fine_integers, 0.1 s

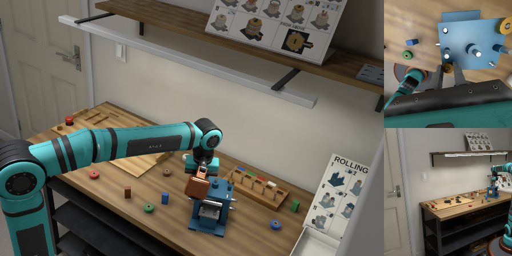R 561 -191 161, 0 0 -100, 59 -80 0, 24. Base. Camera -253 -735 1014, 68 51 -53, 64 -77 9
56079,-19053,16145,29811,9813,49,2411,0,0,0

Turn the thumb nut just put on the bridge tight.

56039,-19000,16118,29872,9666,39,3912,-11,-9,-1
